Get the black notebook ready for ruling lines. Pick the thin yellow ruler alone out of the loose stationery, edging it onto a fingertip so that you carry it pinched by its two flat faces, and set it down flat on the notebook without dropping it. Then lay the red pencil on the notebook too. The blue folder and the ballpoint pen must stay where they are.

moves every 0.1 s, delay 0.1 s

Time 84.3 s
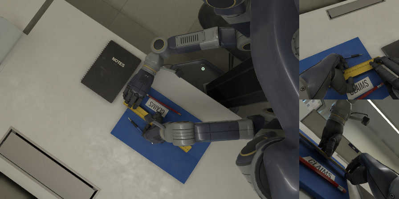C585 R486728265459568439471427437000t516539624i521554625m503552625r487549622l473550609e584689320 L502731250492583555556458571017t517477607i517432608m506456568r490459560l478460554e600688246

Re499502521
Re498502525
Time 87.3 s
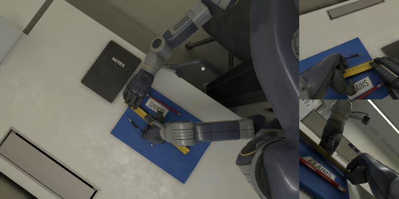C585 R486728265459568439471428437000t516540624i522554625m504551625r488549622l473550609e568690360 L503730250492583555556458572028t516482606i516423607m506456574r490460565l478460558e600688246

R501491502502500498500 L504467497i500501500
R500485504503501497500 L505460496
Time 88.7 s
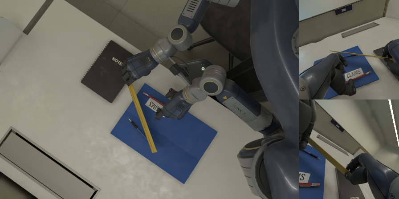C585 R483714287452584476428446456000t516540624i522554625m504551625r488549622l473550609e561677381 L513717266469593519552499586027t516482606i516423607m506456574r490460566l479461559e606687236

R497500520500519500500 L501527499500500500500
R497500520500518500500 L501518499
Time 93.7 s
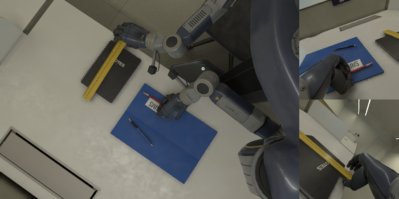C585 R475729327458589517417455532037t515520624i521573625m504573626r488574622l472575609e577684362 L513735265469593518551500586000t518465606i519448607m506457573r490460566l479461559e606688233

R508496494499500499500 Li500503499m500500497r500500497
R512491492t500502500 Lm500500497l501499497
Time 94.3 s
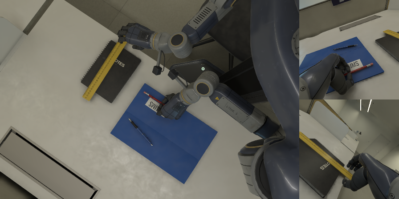C585 R480724324461591514416458534039t515519624i521573625m504573626r488574622l472575609e580682364 L513735265469593518551500586000t518465606i519448608m506456568r491460561l479460555e606688233

R497486531505500507500e511480515 Lt500496498m500500497l500499498
R496486533505500508500e511480513
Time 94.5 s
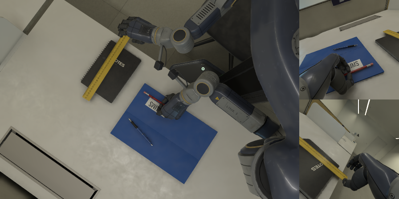C585 R480720330456588518418452532037t515520624i521573625m504573626r488574622l472575609e582678366 L513735265469593518551500586000t518465606i519448608m506456566r491460559l479460553e606688233

R496486533505500508500
R496486532505500507500 Lm500499499r500499499l500499499
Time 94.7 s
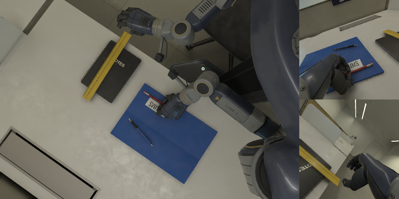C585 R479717338451585521421447530037t515521624i521573625m504573626r488574622l472575609e585673370 L513735265469593518551500586000t518465606i519448608m507456564r490459558l479459552e606688233

R496486531505500507500
R497491520504500505500
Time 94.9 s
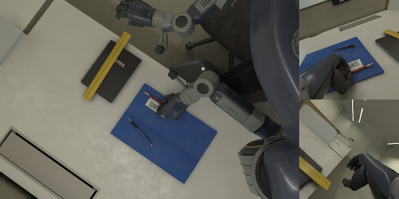C585 R478714345446581524424441528037t515521624i521573625m504573626r488574622l472575609e587669372 L513735265469593518551500586000t518465606i519448608m507456564r490459557l478459552e606688233

Lm500499499r500498499
R500500500
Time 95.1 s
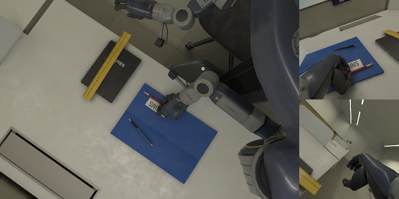C585 R477712351443578526426438526037t515521624i521573625m504573626r488574622l472575609e589666373 L513735265469593518551500586000t518465606i519448608m507455563r490459557l478458552e606688233

hold
hold
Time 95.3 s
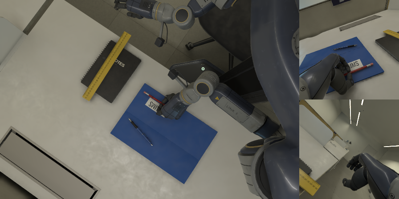C585 R477712351443578527426437526037t515521624i521573625m504573626r488574622l472575609e589666373 L513735265469593518551500586000t518465606i519448608m506455563r490457556l478458551e606688233

L500499500
L500497500
L499492500t500497499i500503498m500501501
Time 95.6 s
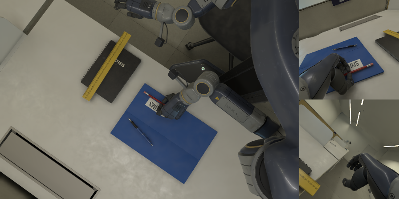C585 R477712351443578527427437526037t515521624i521573625m504573626r488574622l472575609e589666373 L513735266469593518552500586000t518465606i519448608m506455562r490457556l478458551e606688233

L499486500t501498499i500502499m500501502r500501502l501501501
L497480501m500501504r500501503l501501502
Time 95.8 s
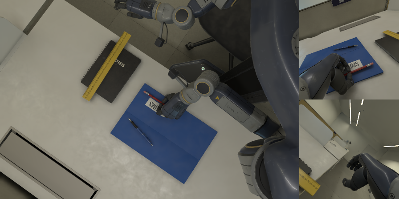C585 R477712351443578527426437526037t515521624i521573625m504573626r488574622l472575609e589666373 L513733266469593518552500586000t518465606i519448608m506455563r490457556l478458551e606688233

L495476502500502500500r500501503
L492478504500505500500m500500503l500500502
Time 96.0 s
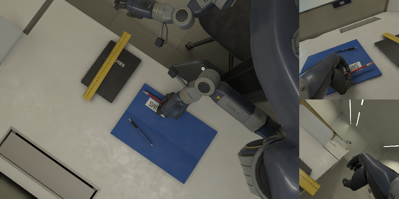C585 R477712351443578527427437526037t515521624i521573625m504573626r488574622l472575609e589666373 L512729266469593518551500586000t518465606i519448608m507456564r490458558l479459552e605688234

L490482506500508500500
L487489507501512500500
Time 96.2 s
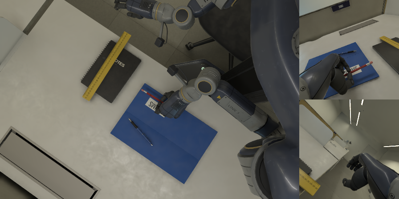C585 R477712351443578527427437526037t515521624i521573625m504573626r488574622l472575609e589666373 L510724267470593519554500584000t518465606i519448608m507456566r490458559l479459554e604689234

L486495508501516500500
L485497508500518501500
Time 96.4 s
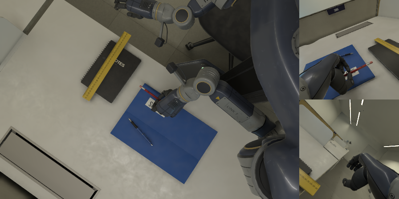C585 R477712351443578527427437526037t515521624i521573625m504573626r488574622l472575609e589666373 L508721269472593522562500579000t518465606i519448608m507456567r490458559l478459554e602690234

L484497508500519501500
L485498509500519500500
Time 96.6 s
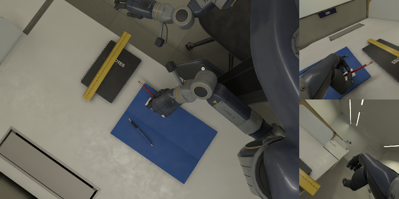C585 R477712351443578527426437526037t515521624i521573625m504573626r488574622l472575609e589666373 L504721271475593526572500570000t518465606i519448608m507456567r490458559l478459554e599692232

L485498509500518500500
L485497508501518500500
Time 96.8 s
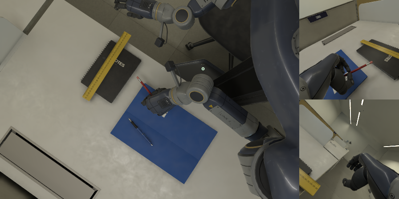C585 R477712351443578527426437526037t515521624i521573625m504573626r488574622l472575609e589666373 L502721273478593528579500561000t518465606i519448608m507456567r490458559l478459554e597693230

L484497508501519500500
L484498509500519500500
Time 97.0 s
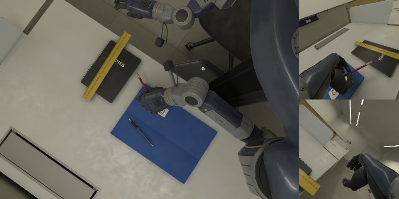C585 R477712351443578527426437526037t515521624i521573625m504573626r488574622l472575609e589666373 L498720275484593532589500546000t518465606i519448608m507456567r490458559l478459554e593695229

L485498509500518500500
L485498509500518501500
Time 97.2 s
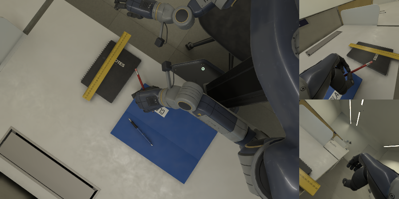C585 R477712351443578527426437526037t515521624i521573625m504573626r488574622l472575609e589666373 L494720278489593534594500533000t518465606i519448608m507456567r490458559l478459554e588697228

L485498509500518501500t500497499i501504498
L485497509501518500500i501503498
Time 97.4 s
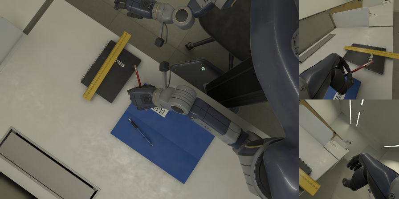C585 R477712351443578527426437526037t515521624i521573625m504573626r488574622l472575609e589666373 L491719280493593535598500519000t518465606i519448608m507456567r490458559l478459554e583699226

L484497508501518500500
L484498509500519500500t500496499i500504498m500500499r500500499l500500499
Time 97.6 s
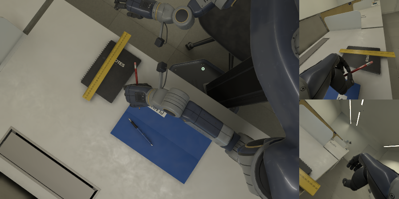C585 R477712351443578527426437526037t515521624i521573625m504573626r488574622l472575609e589666373 L489719281496593535600500509000t518465606i519448608m507456567r490458559l478459554e577700225

L485498509500519500500t500496498m500500498
L485498509501518500500t500495498m500500497r500499498l500500498
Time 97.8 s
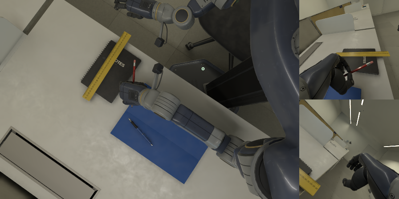C585 R477712351443578527426437526037t515521624i521573625m504573626r488574622l472575609e589666373 L484718284503593535600500491000t518465606i519448608m507456567r490458559l478459554e569701223

L485498510501518500500i501505497l500499498
L485500511500518500500m500499498r499499498
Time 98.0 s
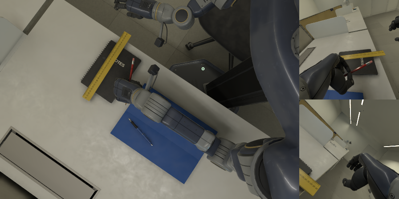C585 R477712351443578527426437526037t515521624i521573625m504573626r488574622l472575609e589666373 L481718286508593535597500477000t518464606i519448608m507456565r490458558l478459553e561702221

L484502511500517500500
L482507511501516500500
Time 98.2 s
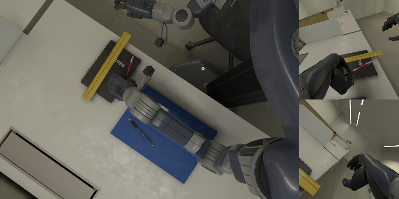C585 R477712351443578527426437526037t515521624i521573625m504573626r488574622l472575609e589666373 L478718289513593533593500463000t518464606i519448608m507455564r490457557l478458552e553701218

L482511511501513500500
L486511510500509500500
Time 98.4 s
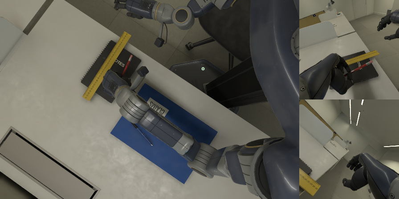C585 R477712351443578527426437526037t515521624i521573625m504573626r488574622l472575609e589666373 L475719291516593532589500454000t518464606i519448608m507455564r490457557l478458552e545699216

L491508507500506501500
L496505503t500496498i501504497m500500499
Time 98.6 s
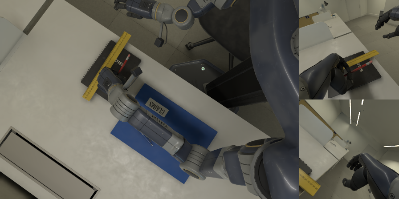C585 R477712351443578527426437526037t515521624i521573625m504573626r488574622l472575609e589666373 L470722293520593530584499445000t518464606i519448608m507455564r489457557l478458552e539697216

L500501500501501500500t500498499i501503498m500501500
Lm500501502r500501502l501501501
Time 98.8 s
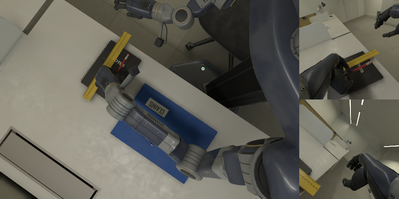C585 R477712351443578527426437526037t515521624i521573625m504573626r488574622l472575609e589666373 L469723294520593529582500443000t518464606i519448608m507455563r489457557l478458552e537697216

Lm500501503l501501502
Lm500501503r500501503
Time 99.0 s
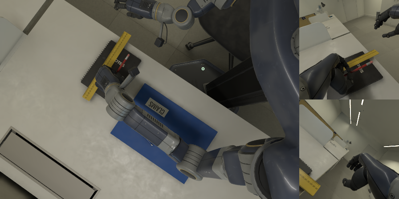C585 R477712351443578527426437526037t515521624i521573625m504573626r488574622l472575609e589666373 L469723294521593530582500443000t518465606i520448608m507456564r489457557l478458552e537697215

hold
L501500499
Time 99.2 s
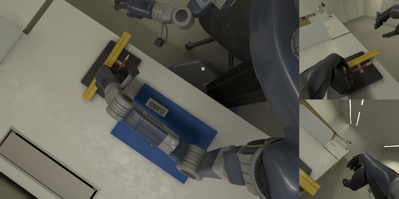C585 R477712351443578527426437526037t515521624i521573625m504573626r488574622l472575609e589666373 L469723294521593530582500443000t518465606i520448608m507456566r490458559l478459553e537697216

hold
Lm500500501l501501501
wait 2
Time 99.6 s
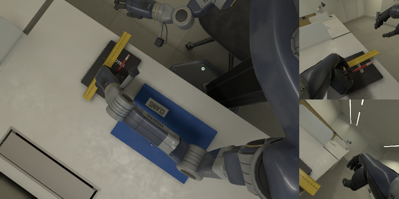C585 R477712351443578527426437526037t515521624i521573625m504573626r488574622l472575609e589666373 L469723294521593530582500443000t518465606i520448608m507457567r490458560l478459554e537697215

L501505499
L502510499
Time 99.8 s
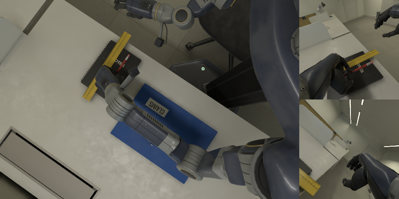C585 R477712351443578527426437526037t515521624i521573625m504573626r488574622l472575609e589666373 L469724294521593530582500443000t518465606i520448608m507457567r490459560l479460554e537697215

L502515500
L501517500
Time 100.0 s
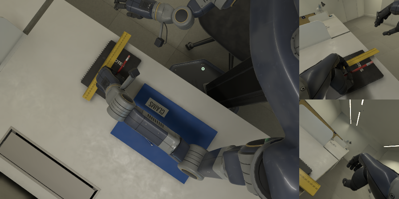C585 R477712351443578527426437526037t515521624i521573625m504573626r488574622l472575609e589666373 L469727294521593530582500443000t518465606i520448608m507457567r490459560l479460554e538697216

L501514500
L501510499
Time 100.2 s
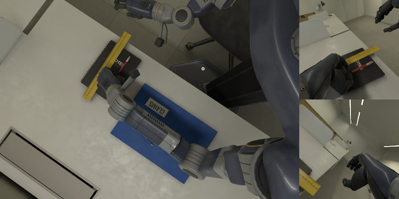C585 R477712351443578527426437526037t515521624i521573625m504573626r488574622l472575609e589666373 L469730294521593530582500443000t518465606i520448608m507456567r490459560l479460554e539697216

L501507499
L501504500
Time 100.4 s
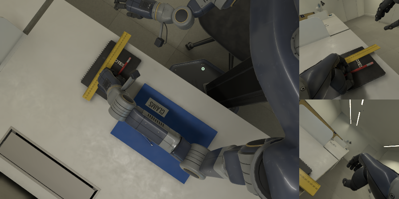C585 R477712351443578527426437526037t515521624i521573625m504573626r488574622l472575609e589666373 L469733294521593530582500443000t518465606i520448608m507456567r490459560l479460554e540698216

hold
hold
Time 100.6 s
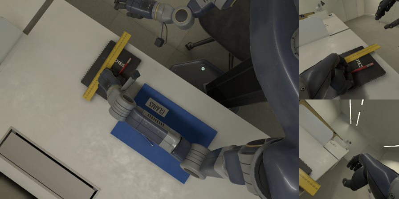C585 R477712351443578527426437526037t515521624i521573625m504573626r488574622l472575609e589666373 L469734294521593530582500443000t518465606i520448608m507456567r490459560l479460554e540698216

L500499499
hold
hold
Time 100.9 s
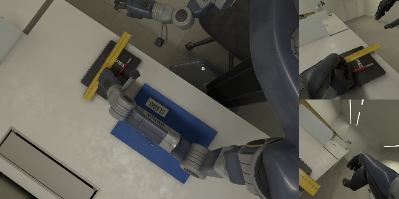C585 R477712351443578527426437526037t515521624i521573625m504573626r488574622l472575609e589666373 L469733294521593530582500443000t518465606i520448608m507456567r490459560l479460554e540698216

hold
Lt500499499i500501499
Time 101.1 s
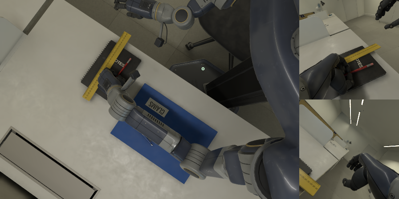C585 R477712351443578527426437526037t515521624i521573625m504573626r488574622l472575609e589666373 L469733294521593530582500443000t518465606i520448608m507456567r490459560l479460554e540698216

Lt500499500i500501500
Lt500502500i500498500
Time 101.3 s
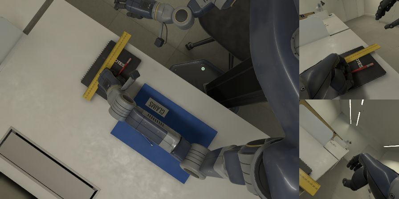C585 R477712351443578527426437526037t515521624i521573625m504573626r488574622l472575609e589666373 L469733294521593530582500443000t518465606i520448608m507456567r490459560l479460554e540698216

Lt500503500i500497500
Lt500505501i500495500
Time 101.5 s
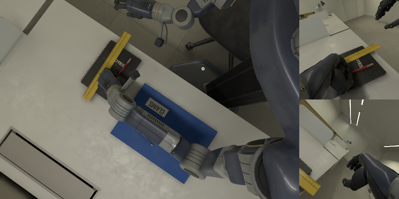C585 R477712351443578527426437526037t515521624i521573625m504573626r488574622l472575609e589666373 L469733294521593530582500443000t518465607i520448608m507456567r490459560l479460554e540698216

Lt499509500i498487500m500500503r500500502l500500502
Lt499506500m500500505r500502503l500501502
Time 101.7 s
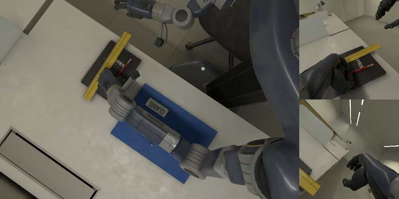C585 R477712351443578527426437526037t515521624i521573625m504573626r488574622l472575609e589666373 L469733294521593530582500443002t518468606i520445608m507456567r490459560l479460554e540698216

Lt499502500m500500505r500501505l500501503
Lt500499500r500501503
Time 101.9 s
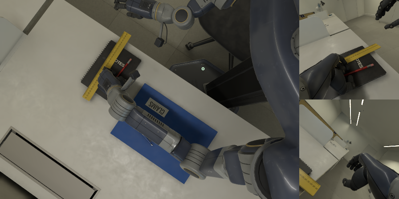C585 R477712351443578527426437526037t515521624i521573625m504573626r488574622l472575609e589666373 L469733294521593530582500443012t517474607i518437608m507457570r490459562l479461556e540698216

Lm500500502
Lr500500501l501500502
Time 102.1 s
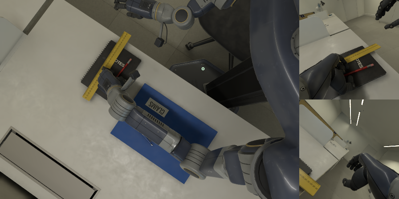C585 R477712351443578527426437526037t515521624i521573625m504573626r488574622l472575609e589666373 L469733294521593530582500443012t517473607i518434608m507457573r490460565l478461558e540698216

Lr500500501
hold
Lr500500501
L501498500
L501494500
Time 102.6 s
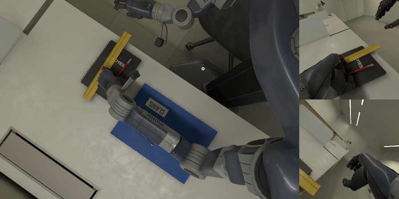C585 R477712351443578527426437526037t515521624i521573625m504573626r488574622l472575609e589666373 L469733294521593530582500443012t517472607i518434608m507457574r490460566l479461559e540698216

L501489499
L501483499
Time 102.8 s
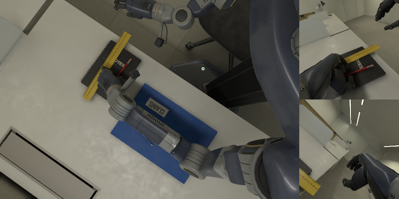C585 R477712351443578527426437526037t515521624i521573625m504573626r488574622l472575609e589666373 L469732294521593530582500443012t517472607i518434608m507457574r490460566l479461559e540698216

L501476499
L501469500
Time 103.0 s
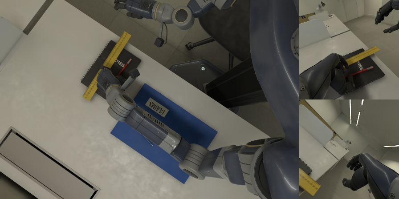C585 R477712351443578527426437526037t515521624i521573625m504573626r488574622l472575609e589666373 L469728294521593530582500443012t517472607i518434608m507457574r490460566l479461559e539697216

L501464500e485494496
L501460500e482492495
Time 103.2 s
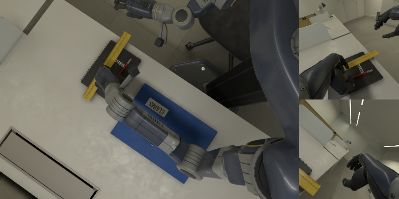C585 R477712351443578527426437526037t515521624i521573625m504573626r488574622l472575609e589666373 L469720294521593530582500443012t517472607i518434608m507457574r490460566l479461559e537697216

L501464499
L501473499500500500500
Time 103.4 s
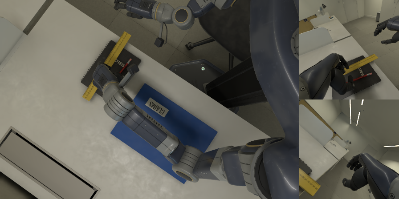C585 R477712351443578527426437526037t515521624i521573625m504573626r488574622l472575609e589666373 L469712294520593530582500443012t517472607i518434608m507457574r490460566l479461559e533695215

L502484500
hold
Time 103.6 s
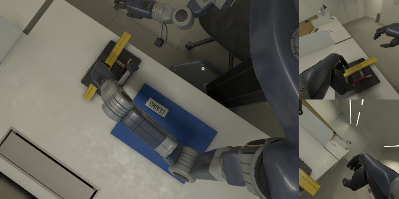C585 R477712351443578527426437526037t515521624i521573625m504573626r488574622l472575609e589666373 L469707294520593530582500443012t517472607i518434608m507457574r490460566l479461559e530694215

L501498500
hold
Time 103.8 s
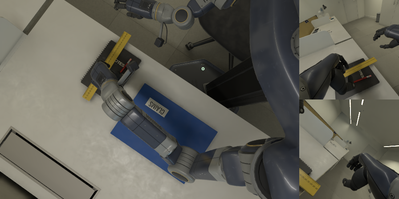C585 R477712351443578527426437526037t515521624i521573625m504573626r488574622l472575609e589666373 L469706294520593530582500443012t517472607i518434608m507457574r490460566l479461559e530693215

hold
L501500499
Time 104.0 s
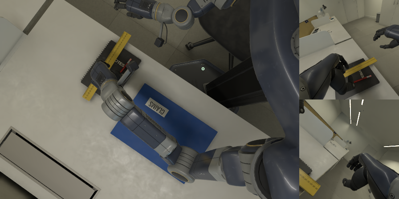C585 R477712351443578527426437526037t515521624i521573625m504573626r488574622l472575609e589666373 L469706294521593530582500443012t517472607i518434608m507457574r490460566l479461559e529693215

hold
hold
